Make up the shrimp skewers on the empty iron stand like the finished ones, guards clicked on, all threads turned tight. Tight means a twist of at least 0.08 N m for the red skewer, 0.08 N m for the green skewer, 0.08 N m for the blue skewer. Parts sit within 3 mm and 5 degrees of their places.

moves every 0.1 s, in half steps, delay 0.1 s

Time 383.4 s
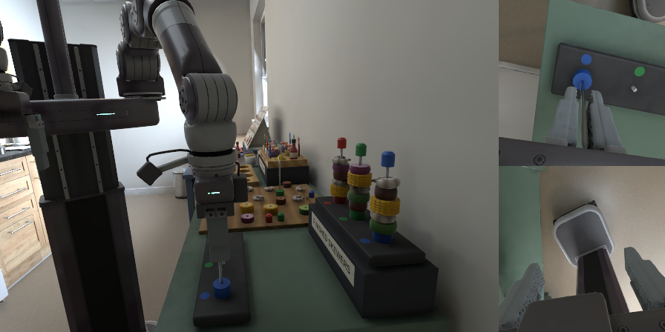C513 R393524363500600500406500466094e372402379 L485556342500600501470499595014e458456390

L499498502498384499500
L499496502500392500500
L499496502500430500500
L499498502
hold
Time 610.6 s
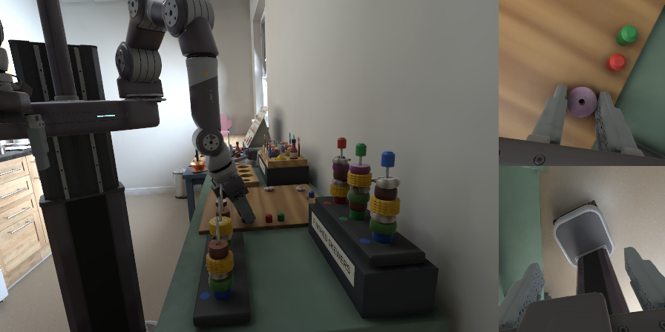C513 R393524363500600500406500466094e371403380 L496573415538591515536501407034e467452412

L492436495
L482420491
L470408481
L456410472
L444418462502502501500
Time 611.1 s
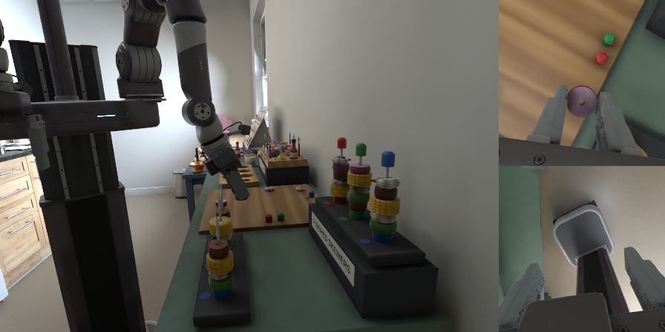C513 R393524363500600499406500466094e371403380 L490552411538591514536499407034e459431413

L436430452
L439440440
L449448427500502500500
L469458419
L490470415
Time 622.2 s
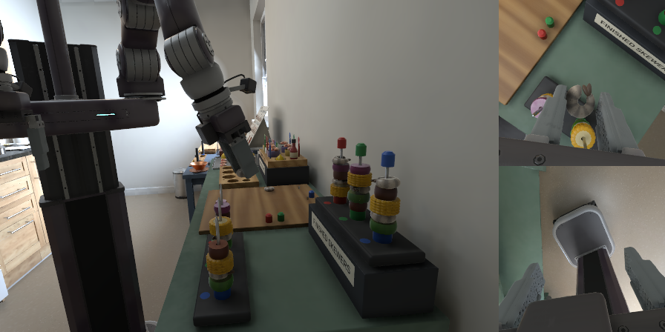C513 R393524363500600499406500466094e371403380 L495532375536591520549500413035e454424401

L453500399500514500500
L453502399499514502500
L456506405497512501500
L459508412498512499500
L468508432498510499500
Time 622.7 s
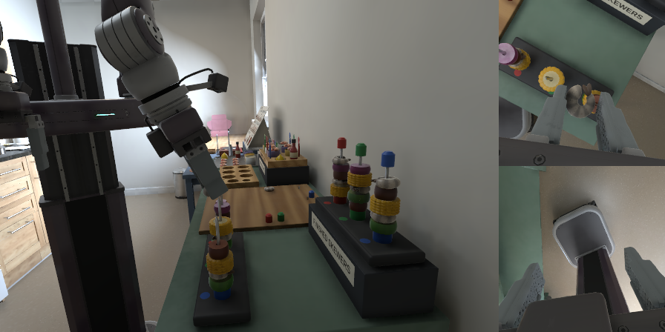C513 R393524363500600499406500466094e371403380 L483532349538591516538500408035e444433390

L477506454497508501500
L488502478
hold
L501498503500500500500
hold
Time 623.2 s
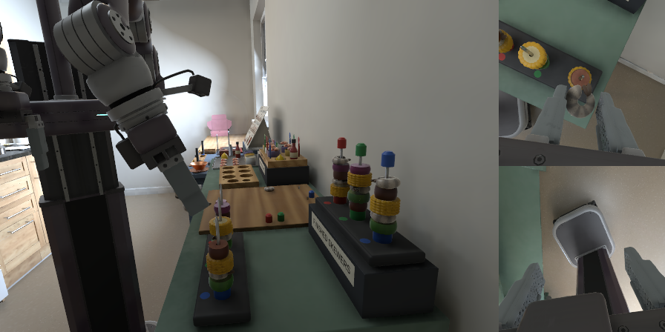C513 R393524363500600500406500466094e371403380 L478534340538592513534499406035e440439385

hold
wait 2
L501498503
L502498504
hold
hold
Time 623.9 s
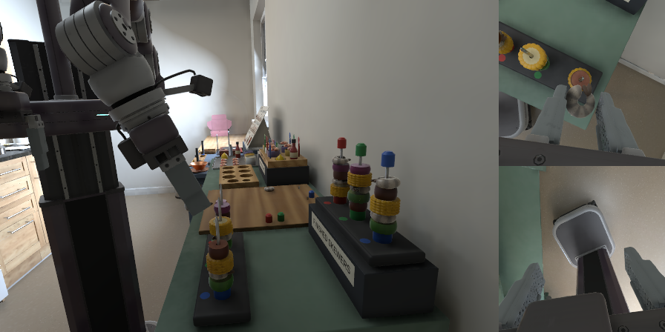C513 R393524363500600500406500466094e371403380 L479534340538591514534500406035e441439385

hold
L510498506
L521500511
L525500513
L523502512
L515506510
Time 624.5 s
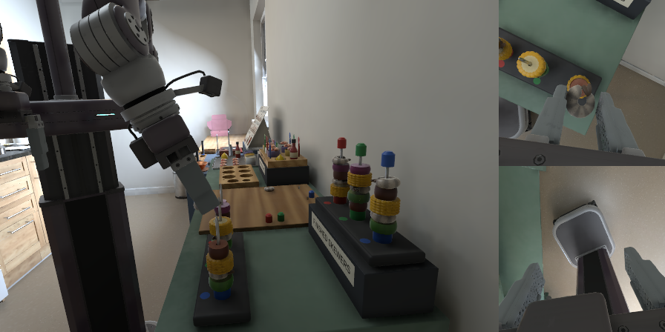C513 R393524363500600500406500466094e371403380 L482534342538591514534500406035e443439386

L507512507
L502514504
L499516502
L499520502
L499528502
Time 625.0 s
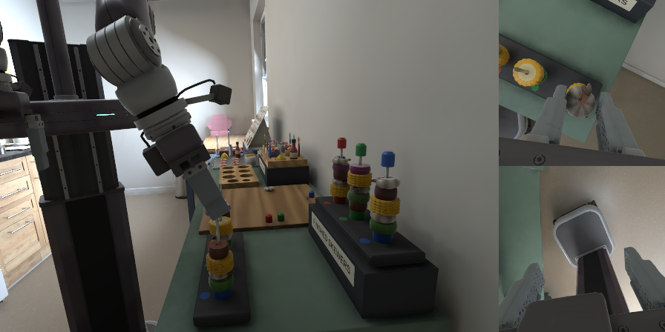C513 R393524363500600500406500466094e371403380 L485538343538591514534500406035e445443386

L499542502
L498552503
L499542502
L499524502
hold
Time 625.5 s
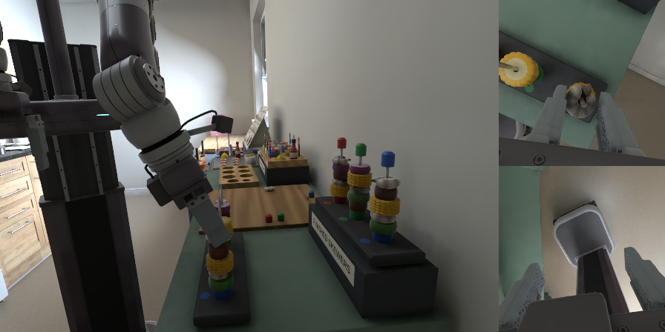C513 R393524363500600500406500466094e371403380 L485548343538591514534500406035e445450384

hold
hold
hold
L499500502500500500513
hold
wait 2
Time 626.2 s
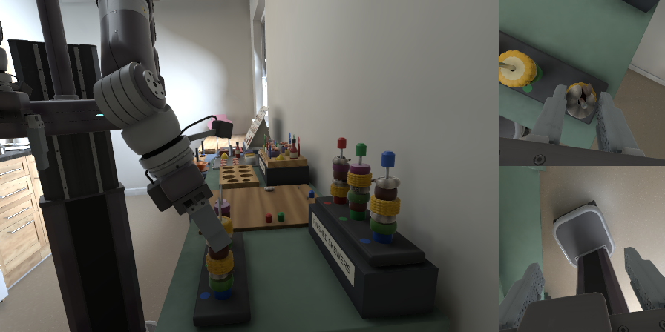C513 R393524363500600500406500466094e371403380 L485549343538591514534500406035e445451384

hold
L499498502
hold
hold
hold
L487486499
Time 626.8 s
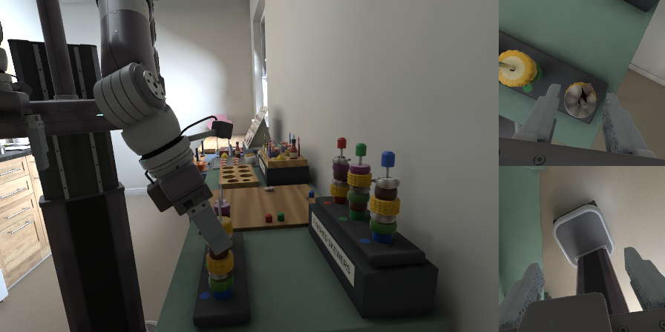C513 R393524363500600500406500466094e371403380 L485549343538591514534500406048e445451384

L472472496
L451454499500498500500
L436446514502496501500
L435450546500492500500
L445468579500490500500
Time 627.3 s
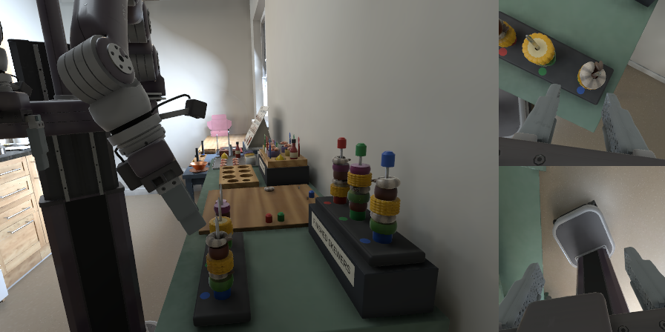C513 R393525362500600500406500466094e371403380 L472539346538591514536499407048e438438386

L466492602502490501500
L484510611502490501500
L496522614502490501500
L501526614502490501500
L503528614502490501500
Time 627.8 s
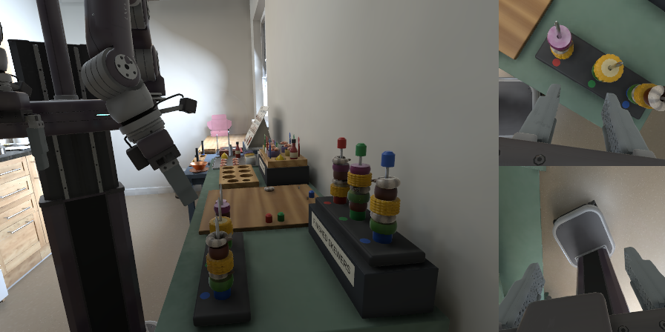C513 R393524363500600500406500466094e371403380 L468541370537591517543499410048e437428392

L504530612502490501500e529498518
L503530611502490501500e529502518
L503530611502490501500e532508520
L504530609500492500500
L504528609500492500500
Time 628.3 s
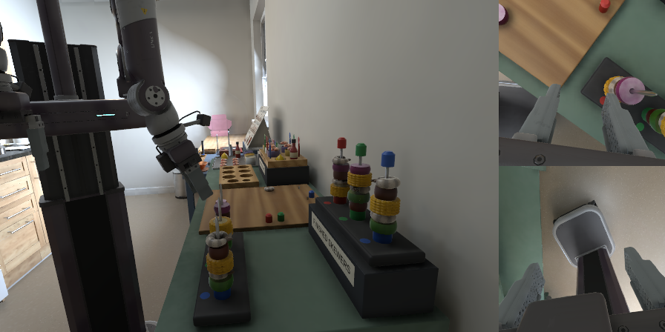C513 R393525363500600500406500466094e371403380 L470549398535592521551500414048e444428397

L504528609500490500500
L504530609500490500500
L505530608501492498500
L503530606501492498500
L504528602500492500500
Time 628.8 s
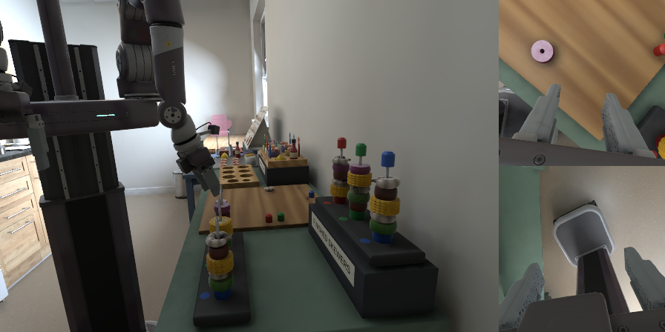C513 R393524363500600500406500466094e371403380 L473558426533592523557500418048e453435411

L502524594500492500500
L501518572501494498500
L501512550501496498500
L503504525
hold
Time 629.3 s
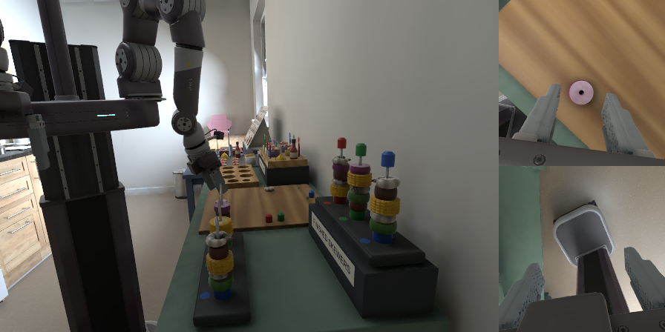C513 R393524363500600500406500466094e371403380 L474563446531592524562500421048e461442427

hold
hold
hold
L502504501
L506510502501500498500
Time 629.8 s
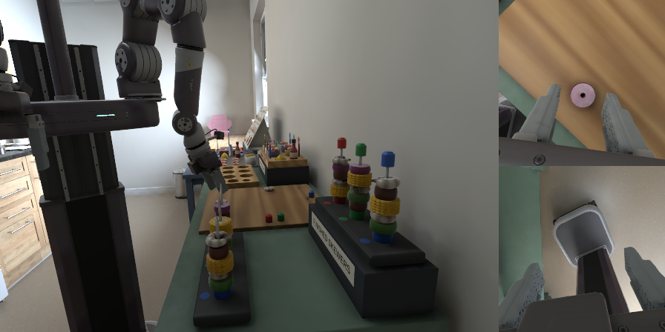C513 R393524363500600500406500466094e371403380 L474564446532592525562500421048e462442427

L507516500
L506522499
L501530498500500500500
L497534501
L497530501
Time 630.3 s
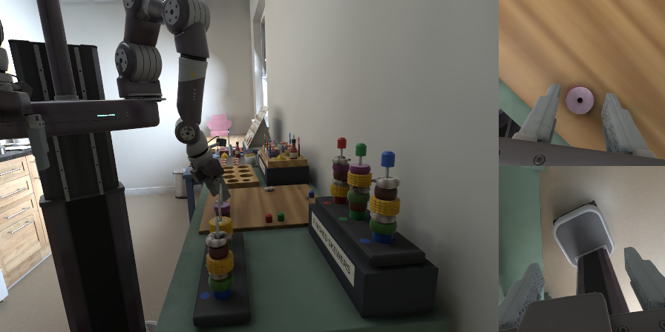C513 R393524363500600499406500466094e371403380 L475570446532591526562500421048e463448426

L499520502
hold
L497502501
hold
L497498501500500500482
hold
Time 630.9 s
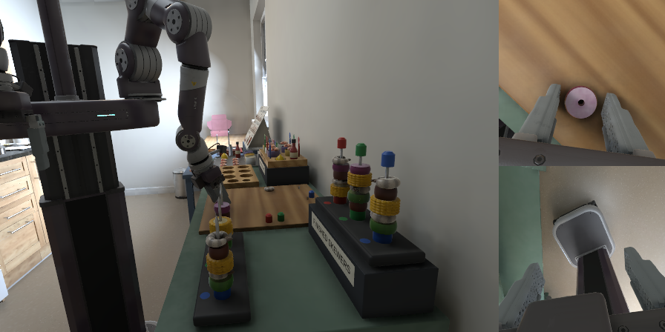C513 R393524363500600500406500466094e371403380 L475574446532591525562500421048e464453426

hold
hold
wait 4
L498498499
hold
hold
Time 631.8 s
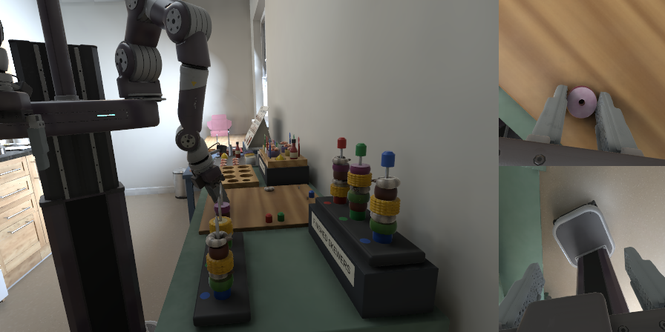C513 R393524363500600500406500466094e371403380 L475574446532591525562500421034e464453426

hold
L495484497
L493466488498502499500
L484450469500504500500
L477442447500508500500
L471440427500510500500
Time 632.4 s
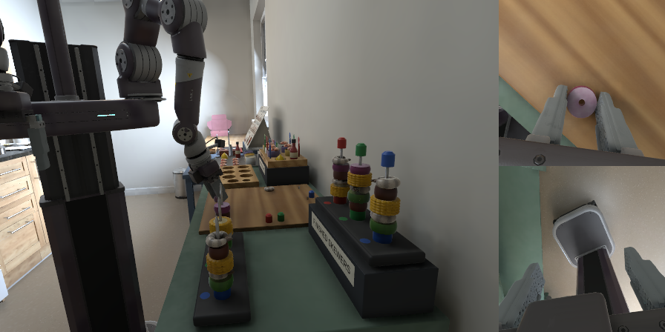C513 R393524363500600499406500466094e371403380 L473566441533591524560500420034e458443421

L468444416500510500500
L477452409500510500500
L489456403499510502500
L499460402499512502500
L506462397499512502500
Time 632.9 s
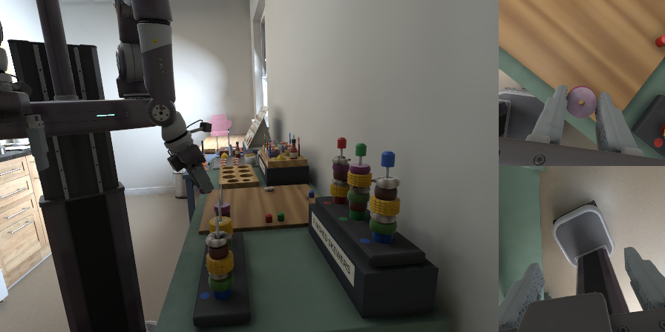C513 R393524363500600499406500466094e371403380 L467554421535591522553500415034e447432409

L513464397500512500500
L518464398500510500500
L521466400498510499500
L524468399498512499500
L524468399498512499500
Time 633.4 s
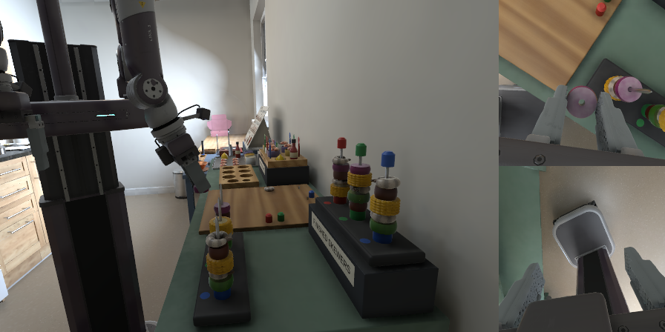C513 R393524363500600499406500466094e371403380 L470544394536591518545500411034e443425399

L526468400498512499500
L525470405498510499500
L523472412500510500500
L517478433500508500500
L513484454498506499500
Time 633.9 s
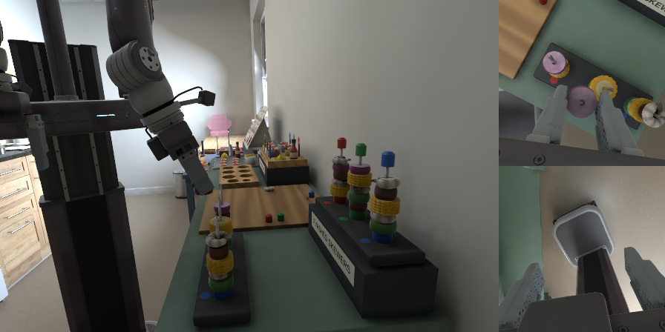C513 R393524363500600499406500466094e371403380 L476537368538591515536500407034e442425394

L507490478
hold
hold
hold
hold
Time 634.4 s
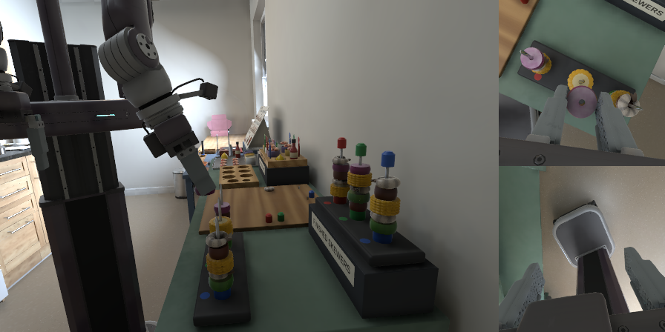C513 R393524363500600500406500466094e371403380 L478534362538591514534500406034e442426393

hold
hold
L501498503
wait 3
L508500505
L518500509
L521500511
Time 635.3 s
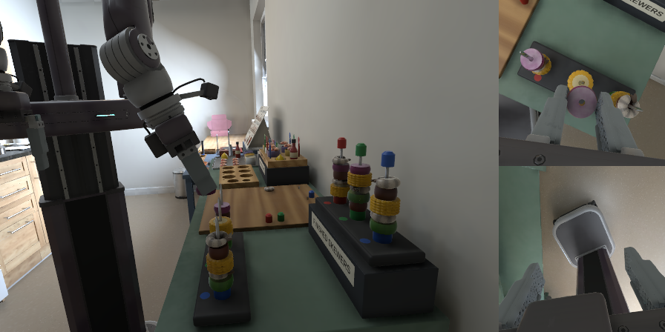C513 R393524363500600500406500466094e371403380 L479535362538591514534500406034e442427393

L520502510
L515504507500500500500
L507508504
L501510503
L499514502
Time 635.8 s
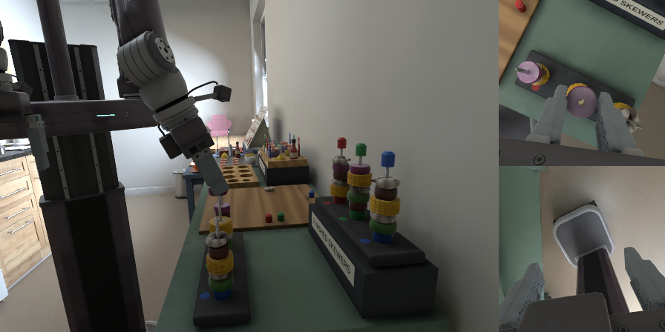C513 R393524363500600500406500466094e371403380 L484536364538591514534500406034e446428394

L499520502
L499528502
L499542502
L498554503
L498542503
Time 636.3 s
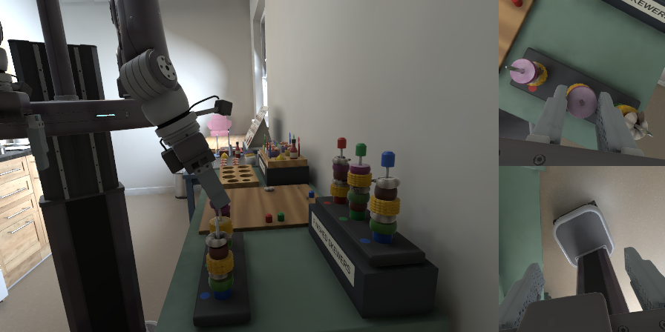C513 R393524363500600500406500466094e371403380 L484543364538591514534500406034e447433391

L497522501
L497506501
hold
hold
L499502502501500503500
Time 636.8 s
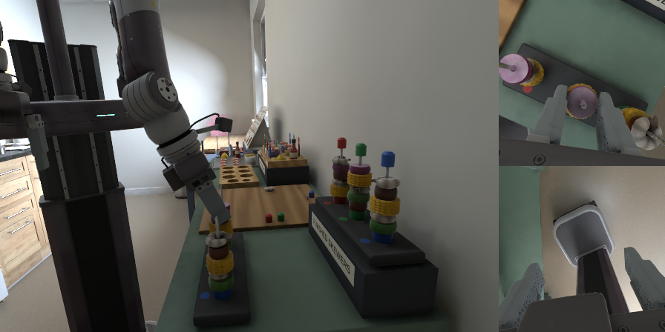C513 R393524363500600499406500466094e371403380 L484549364539591514534500406034e447438389

hold
hold
L498502503500500500512
hold
hold
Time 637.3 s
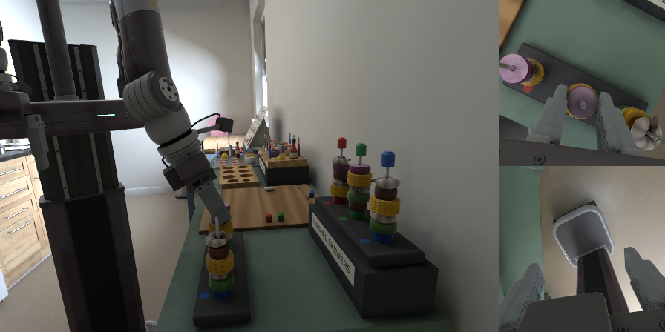C513 R393524363500600500406500466094e371403380 L484549364538591514534500406034e447438389

hold
hold
hold
hold
L499482502
L499460502
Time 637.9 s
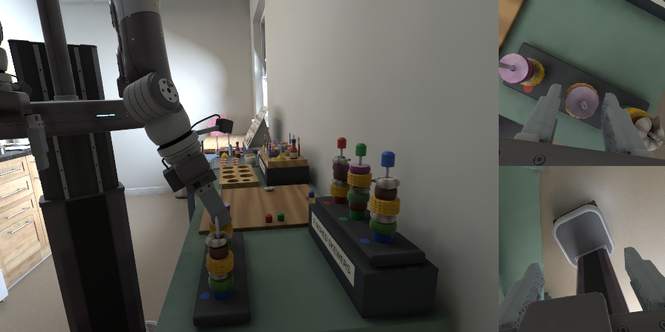C513 R393524363500600500406500466094e371403380 L483549364538591514534501406046e447437390

L499432502500498500500
L501414506
L507408523500494500500
L512418548500492500505
L518456576500488500500
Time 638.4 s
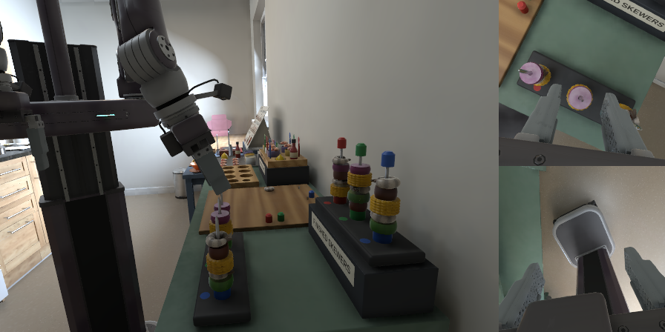C513 R393524363500600500406500466094e371403380 L484532366538592514535500407046e446425396

L522496595502486501500
L526522604502484501500
L524530603500486500500
L523534602501486498500
L522534604503486499500
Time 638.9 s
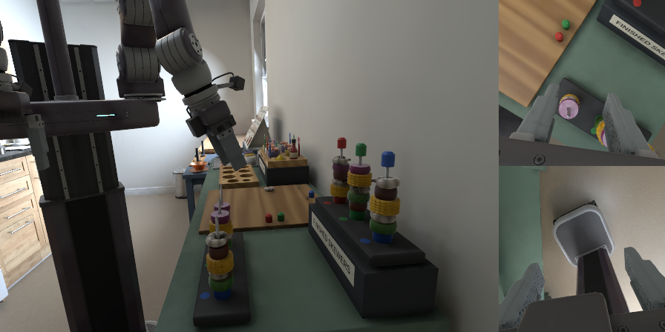C513 R393524363500600500406500466094e371403380 L491532391535592518547500412051e454418408

L523534602502486501500
L521534601500486500500
L523534602501486498500e551522539
L523534602501486498500
L523536602500486500500
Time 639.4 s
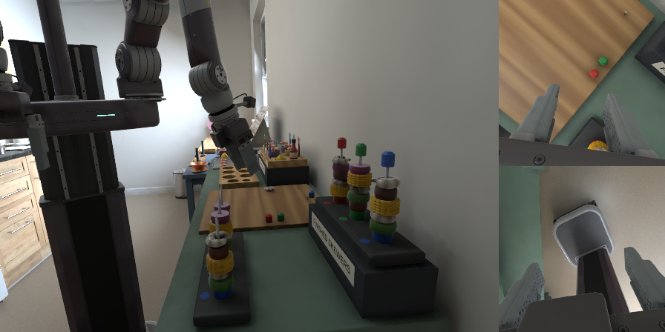C513 R393524363500600500406500466094e371403380 L498541415533592523557500418051e464422415

L522536599500486500500
L522534599501486498500
L522532599501486498500
L524534600501486498500
L524534600501486498500
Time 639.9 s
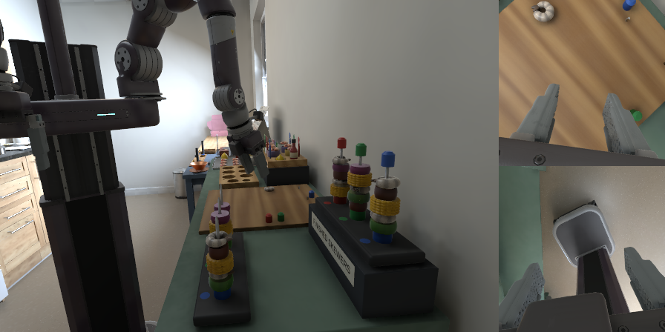C513 R393524363500600500406500466094e371403380 L504550441529592527567501425051e475430431

L524534600501486498500
L525534599501486498500
L524532596501486498500
L521528587501488498500
L515522569501492498500
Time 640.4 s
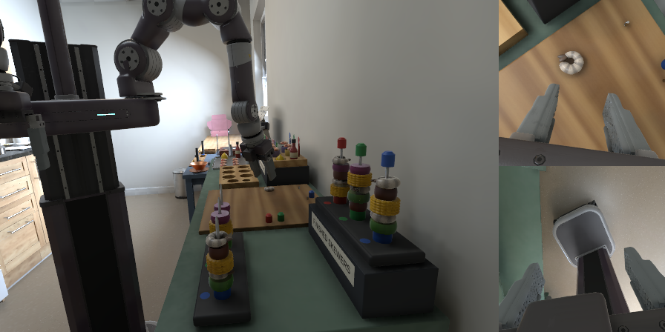C513 R393524363500600500406500466094e371403380 L512561469525592531576501435051e484441454

L512514548501494498500
L505506525
hold
hold
hold
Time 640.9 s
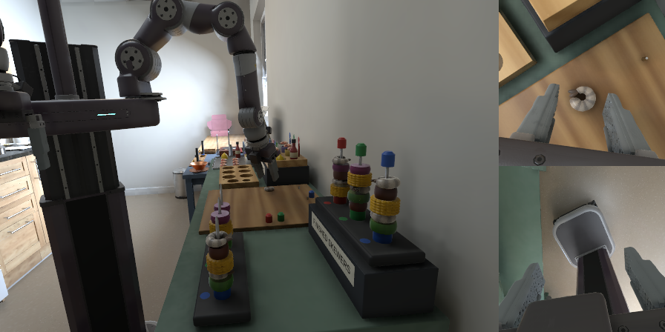C513 R393524363500600499406500466094e371403380 L514564478524592532578500438051e485443459

hold
L499498502
L500500500
L501504498
L503510499501498498500
